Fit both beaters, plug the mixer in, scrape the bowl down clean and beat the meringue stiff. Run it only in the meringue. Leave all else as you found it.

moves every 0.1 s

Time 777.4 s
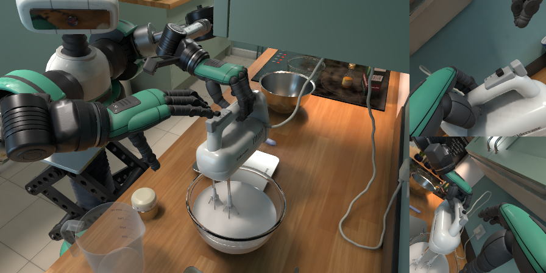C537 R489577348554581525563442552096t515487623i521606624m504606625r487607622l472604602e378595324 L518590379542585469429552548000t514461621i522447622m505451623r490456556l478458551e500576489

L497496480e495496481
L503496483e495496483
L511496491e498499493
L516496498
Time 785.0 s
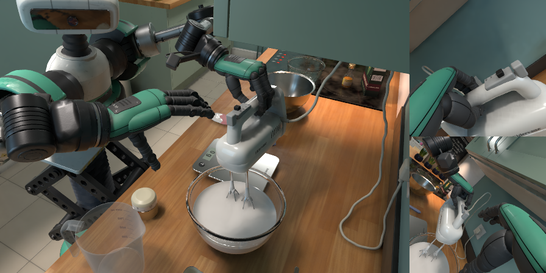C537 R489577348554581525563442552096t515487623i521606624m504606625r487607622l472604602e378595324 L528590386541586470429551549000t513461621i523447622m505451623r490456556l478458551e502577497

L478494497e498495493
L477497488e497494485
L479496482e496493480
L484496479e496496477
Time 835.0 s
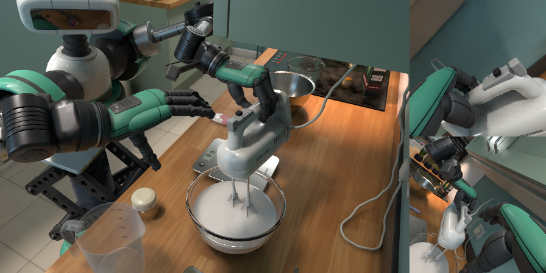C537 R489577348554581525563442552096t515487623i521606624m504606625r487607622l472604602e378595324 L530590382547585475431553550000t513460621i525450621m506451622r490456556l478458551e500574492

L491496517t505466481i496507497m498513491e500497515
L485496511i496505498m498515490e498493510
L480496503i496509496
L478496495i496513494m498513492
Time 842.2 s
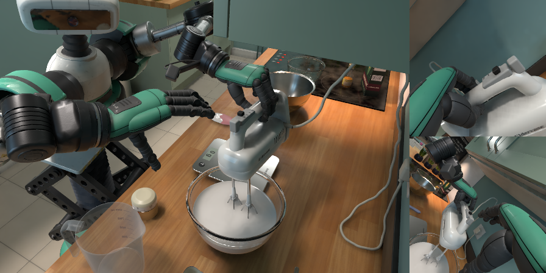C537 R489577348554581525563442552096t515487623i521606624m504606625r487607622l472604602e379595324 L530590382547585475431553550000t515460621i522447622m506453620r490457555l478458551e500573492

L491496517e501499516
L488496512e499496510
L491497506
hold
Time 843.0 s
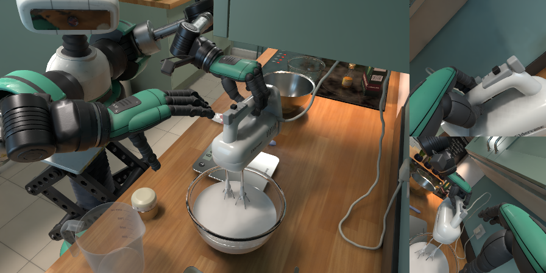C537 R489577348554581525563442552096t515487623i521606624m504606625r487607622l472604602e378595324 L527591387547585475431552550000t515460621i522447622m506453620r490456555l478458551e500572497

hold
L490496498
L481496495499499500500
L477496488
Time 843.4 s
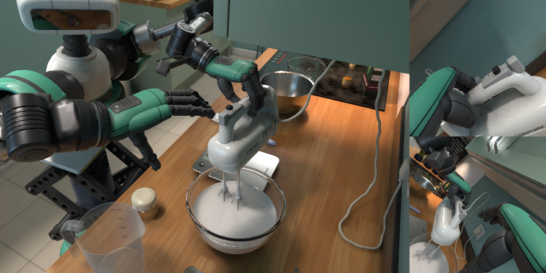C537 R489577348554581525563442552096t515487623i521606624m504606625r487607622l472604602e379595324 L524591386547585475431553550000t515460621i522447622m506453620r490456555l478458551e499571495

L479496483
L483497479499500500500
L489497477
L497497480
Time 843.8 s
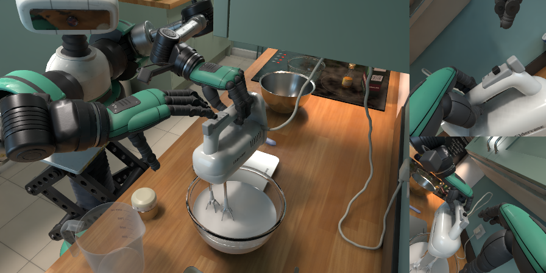C537 R489577348554581525563442552096t515487623i521606624m504606625r487607622l472604602e378595324 L517590377547584475431553549000t515460621i522448622m506453620r490456555l478458551e498571485

L504497484e496499485
L511496491e498500492
L515496497e500500500
L518497506
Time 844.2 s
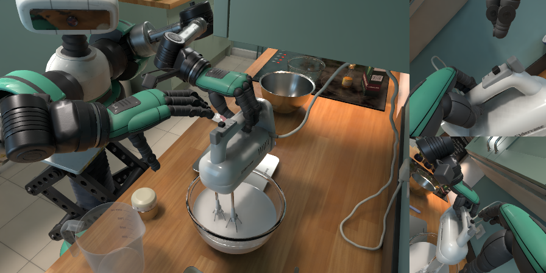C537 R489577348554581525563442552096t515487623i521606624m504606625r487607622l472604602e378595324 L522591372547585475431553550000t515460621i522448622m506453620r490456555l478458551e497571481

L519496514
L513496520
L505496522
L497496517
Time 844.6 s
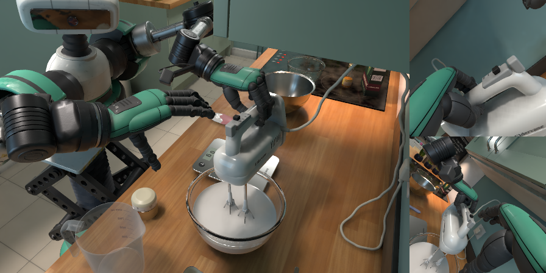C537 R489577348554581525563442552096t515487623i521606624m504606625r487607622l472604602e378595324 L528591379547584475431553549000t515459621i522447622m506453620r490456555l478458551e499572489

L491496510
L487496501
L488496495
L492496495
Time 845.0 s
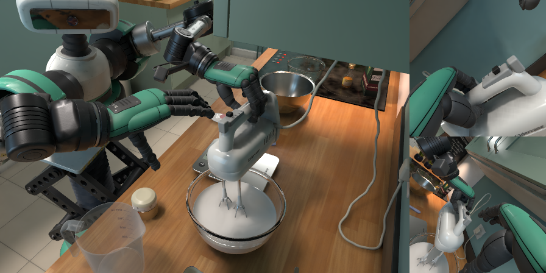C537 R489577348554581525563442552096t515487623i521606624m504606625r487607622l472604602e378595324 L524591380547584475431553550000t515459621i522447622m506453620r490456555l478458551e499572489

hold
hold
hold
hold
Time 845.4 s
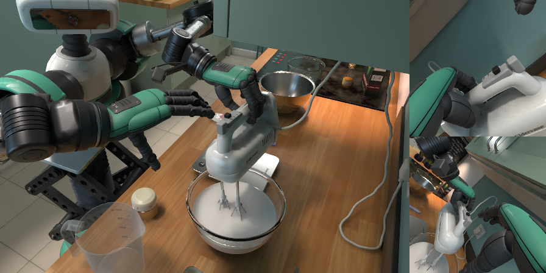C537 R489577348554581525563442552096t515487623i521606624m504606625r487607622l472604602e378595324 L524591379547584475431553549000t515459621i522447622m506453620r490456555l478458551e499572489

hold
hold
hold
hold
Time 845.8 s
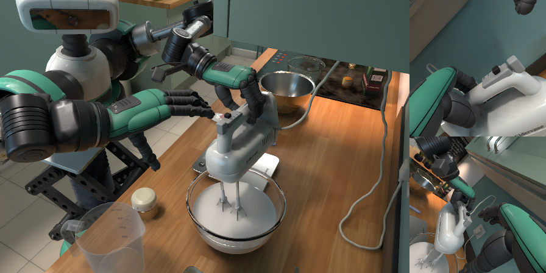C537 R489577348554581525563442552096t515487623i521606624m504606625r487607622l472604602e378595324 L524591379547584475431553549000t515459621i522447622m506453620r490456555l478458551e499572489

hold
hold
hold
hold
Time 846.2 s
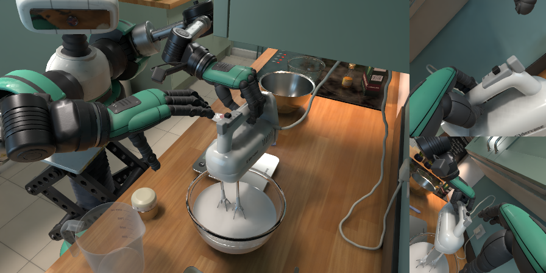C537 R489577348554581525563442552096t515487623i521606624m504606625r487607622l472604602e378595324 L524591379547584475431553549000t515459621i522447622m506453620r490456555l478458551e499572489

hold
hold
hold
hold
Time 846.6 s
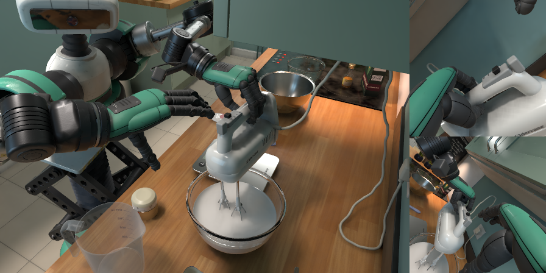C537 R489577348554581525563442552096t515487623i521606624m504606625r487607622l472604602e378595324 L524591379547584475431553549000t515459621i522447622m506453620r490456555l478458551e499572489

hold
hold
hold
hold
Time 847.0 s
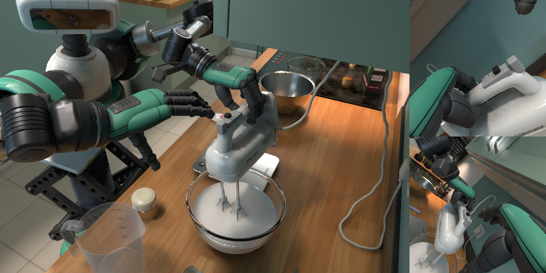C537 R489577348554581525563442552096t515487623i521606624m504606625r487607622l472604602e378595324 L524591379547584475431553549000t515459621i522447622m506453620r490456555l478458551e499572489

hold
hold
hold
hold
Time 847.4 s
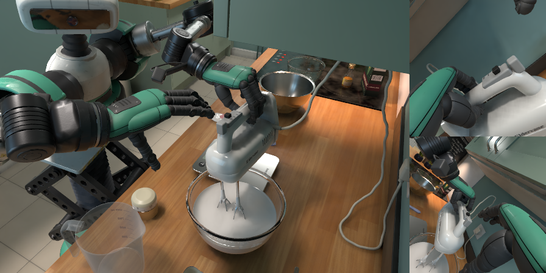C537 R489577348554581525563442552096t515487623i521606624m504606625r487607622l472604602e378595324 L524591379547584475431553549000t515459621i522447622m506453620r490456555l478458551e499572489

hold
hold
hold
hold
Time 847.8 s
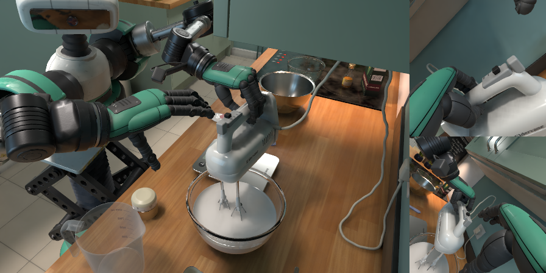C537 R489577348554581525563442552096t515487623i521606624m504606625r487607622l472604602e378595324 L524591379547584475431553549000t515459621i522447622m506453620r490456555l478458551e499572489

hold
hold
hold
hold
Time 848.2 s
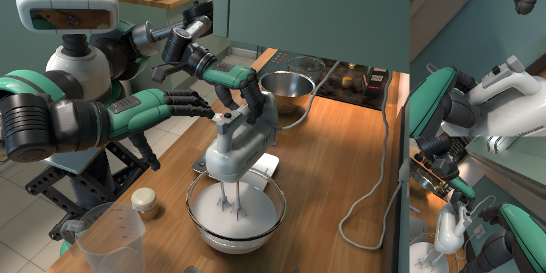C537 R489577348554581525563442552096t515487623i521606624m504606625r487607622l472604602e378595324 L524591379547584475431553549000t515459621i522447622m506453620r490456555l478458551e499572489

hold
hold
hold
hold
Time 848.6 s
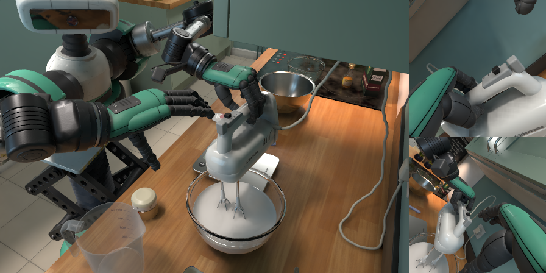C537 R489577348554581525563442552096t515487623i521606624m504606625r487607622l472604602e378595324 L524591379547584475431553549000t515459621i522447622m506453620r490456555l478458551e499572489

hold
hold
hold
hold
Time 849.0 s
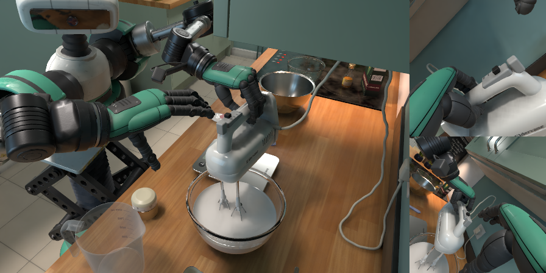C537 R489577348554581525563442552096t515487623i521606624m504606625r487607622l472604602e378595324 L524591379547584475431553549000t515459621i522447622m506453620r490456555l478458551e499572489

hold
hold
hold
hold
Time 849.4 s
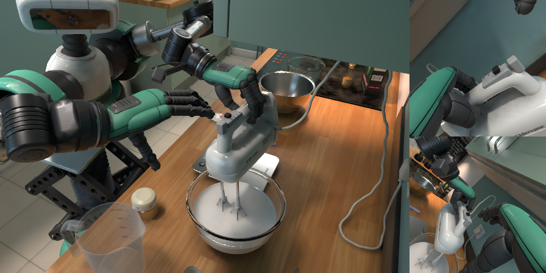C537 R489577348554581525563442552096t515487623i521606624m504606625r487607622l472604602e378595324 L524591379547584475431553549000t515459621i522447622m506453620r490456555l478458551e499572489

R507502508500499500500
R515506517501498501500
R520511522501498502500
R521514522500498502500
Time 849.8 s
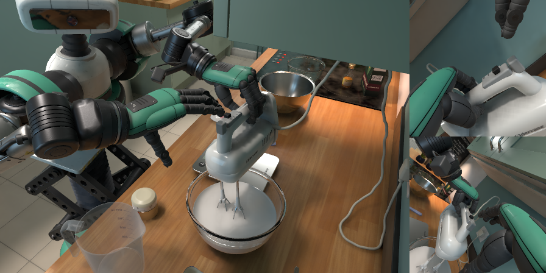C537 R495580353552581527563443553096t515487623i521606624m504606625r487607622l472604602e384596323 L524591379547584475431553549000t515459621i522447622m506453620r490456555l478458551e499572489

R515515515
R507514508
R503509506
R504504508
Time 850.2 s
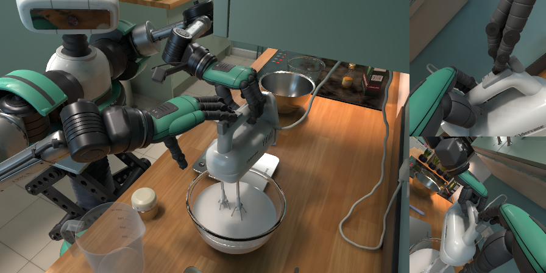C537 R500586358551582527562443554096t515487623i521606624m504606625r487607622l472604602e388597323 L524591379547584475431553549000t515460621i522447622m506453620r490456555l478458551e499572489

R506501511e506499498
R507501511e508497499
R507499510
R505499508
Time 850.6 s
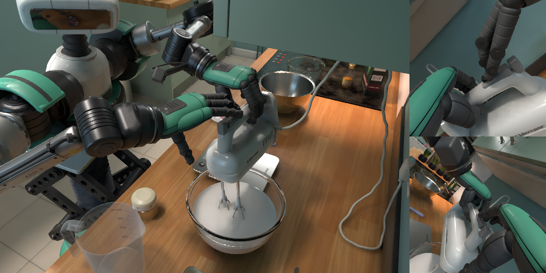C537 R503586362551582527562443554096t515487623i521606624m504607625r487607622l472604602e391597322 L524591379547584475431553549000t515459621i522447622m506453620r490456555l478458551e499572489

hold
hold
R498499500i501502499
R496497498i501503499
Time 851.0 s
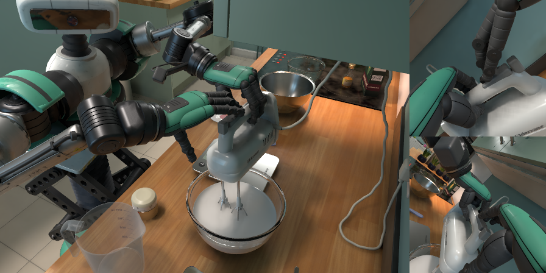C537 R504586363551581527562443553096t515487623i521604625m504606625r487607622l472604602e391597322 L524591379547584475431553549000t515459621i522447622m506453620r490456555l478458551e499572489

R494492496
R491486494
R488483490i500501500
R485484486
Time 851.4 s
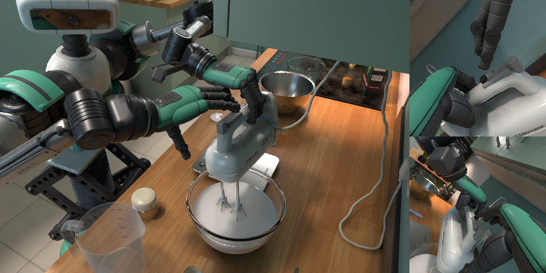C537 R501581360551582527562443553096t515487623i521607624m504606625r487607622l472604602e390596322 L524591379547584475431553549000t515459621i522447622m506453620r490456555l478458551e499572489

R481487479
R477490474
R478492476
R483493482
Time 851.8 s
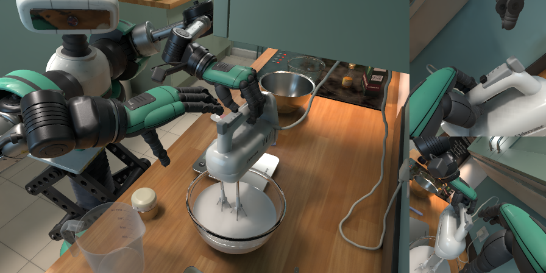C537 R492577349551581527562443553096t515487623i521606624m504606625r487607622l472604602e383595323 L524591379547584475431553549000t515459621i522447622m506453620r490456555l478458551e499572489

R491496491 Lt503470484
hold
hold
hold
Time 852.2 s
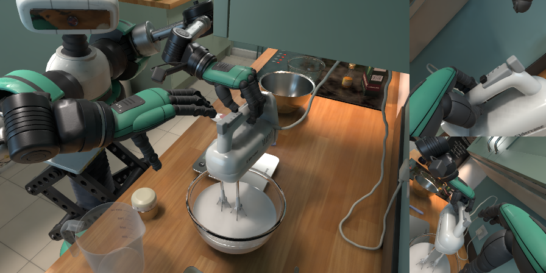C537 R490576347551582527562443554096t515487623i521606624m504606625r487607622l472604602e382595324 L524591379547584475431553549000t515459621i522448622m506453620r490456555l478458551e499572489

hold
hold
hold
hold
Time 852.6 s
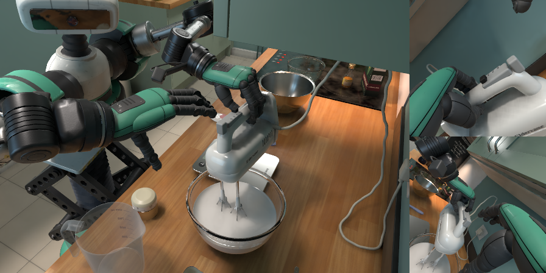C537 R490576347551582527562443554096t515487623i521606624m504606625r487607622l472604602e382595324 L524591379547584475431553549000t515459621i522448622m506453620r490456555l478458551e499572489

hold
hold
hold
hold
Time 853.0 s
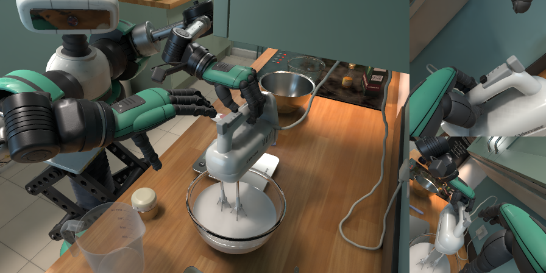C537 R490576347551582527562443554096t515487623i521606624m504606625r487607622l472604602e382595324 L524591379547584475431553549000t515459621i522448622m506453620r490456555l478458551e499572489

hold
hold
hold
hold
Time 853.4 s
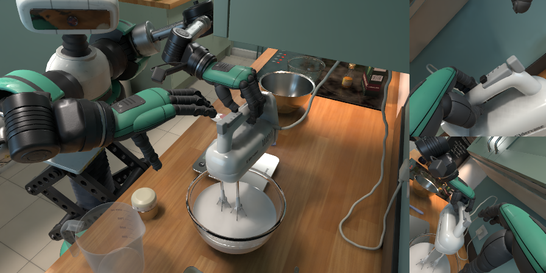C537 R490576347551582527562443554096t515487623i521606624m504606625r487607622l472604602e382595324 L524591379547584475431553549000t515459621i522448622m506453620r490456555l478458551e499572489

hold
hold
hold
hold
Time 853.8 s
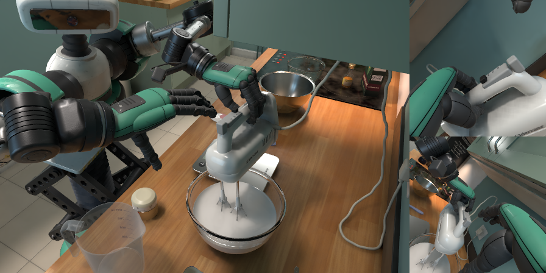C537 R490576347551582527562443554096t515487623i521606624m504606625r487607622l472604602e382595324 L524591379547584475431553549000t515459621i522448622m506453620r490456555l478458551e499572489

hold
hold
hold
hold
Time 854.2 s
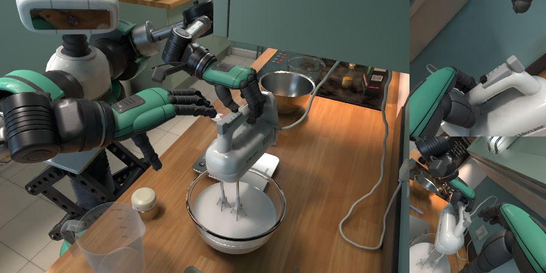C537 R490576347551582527562443554096t515487623i521606624m504606625r487607622l472604602e382595324 L524591379547584475431553549000t515459621i522448622m506453620r490456555l478458551e499572489

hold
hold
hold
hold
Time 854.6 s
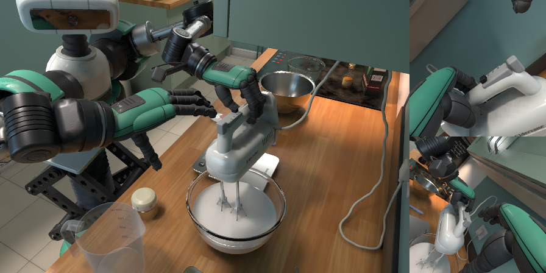C537 R490576347551582527562443554096t515487623i521606624m504606625r487607622l472604602e382595324 L524591379547584475431553549000t515459621i522448622m506453620r490456555l478458551e499572489

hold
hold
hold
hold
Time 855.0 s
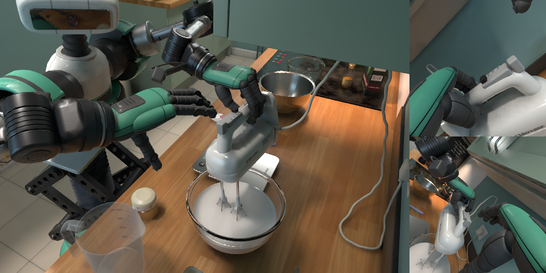C537 R490576347551582527562443554096t515487623i521606624m504606625r487607622l472604602e382595324 L524591379547584475431553549000t515459621i522448622m506453620r490456555l478458551e499572489

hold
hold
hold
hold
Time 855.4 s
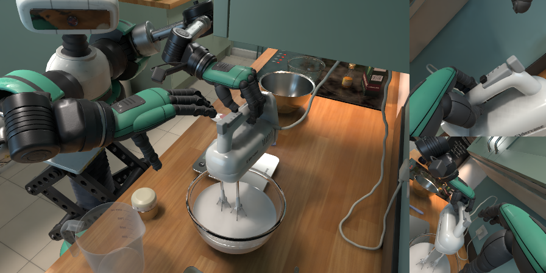C537 R490576347551582527562443554096t515487623i521606624m504606625r487607622l472604602e382595324 L524591379547584475431553549000t515459621i522448622m506453620r490456555l478458551e499572489

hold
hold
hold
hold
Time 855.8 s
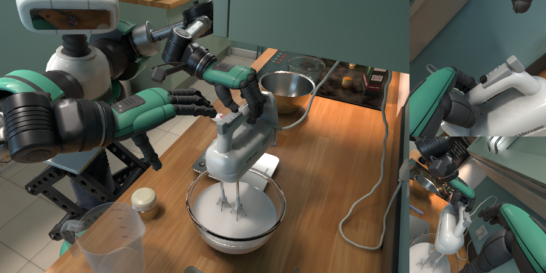C537 R490576347551582527562443554096t515487623i521606624m504606625r487607622l472604602e382595324 L524591379547584475431553549000t515459621i522448622m506453620r490456555l478458551e499572489

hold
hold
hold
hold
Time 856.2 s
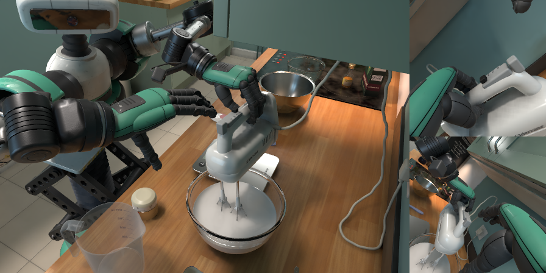C537 R490576347551582527562443554096t515487623i521606624m504606625r487607622l472604602e382595324 L524591379547584475431553549000t515459621i522448622m506453620r490456555l478458551e499572489

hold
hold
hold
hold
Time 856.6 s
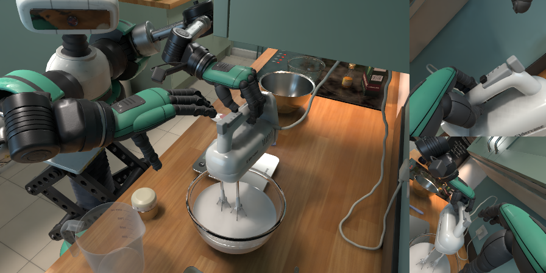C537 R490576347551582527562443554096t515487623i521606624m504606625r487607622l472604602e382595324 L524591379547584475431553549000t515459621i522448622m506453620r490456555l478458551e499572489

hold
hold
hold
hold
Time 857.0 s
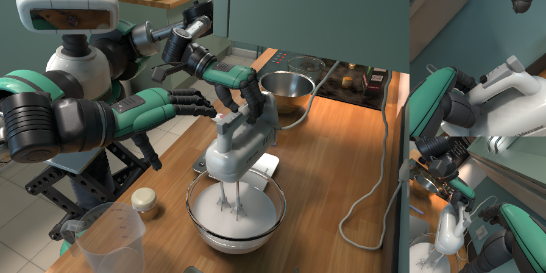C537 R490576347551582527562443554096t515487623i521606624m504606625r487607622l472604602e382595324 L524591379547584475431553549000t515459621i522448622m506453620r490456555l478458551e499572489

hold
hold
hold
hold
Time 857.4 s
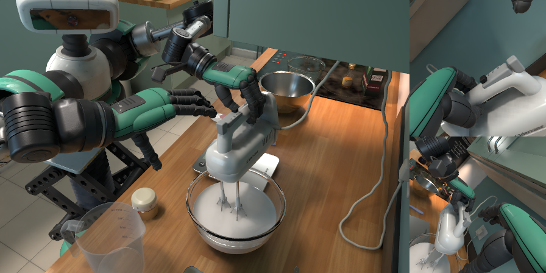C537 R490576347551582527562443554096t515487623i521606624m504606625r487607622l472604602e382595324 L524591379547584475431553549000t515459621i522448622m506453620r490456555l478458551e499572489

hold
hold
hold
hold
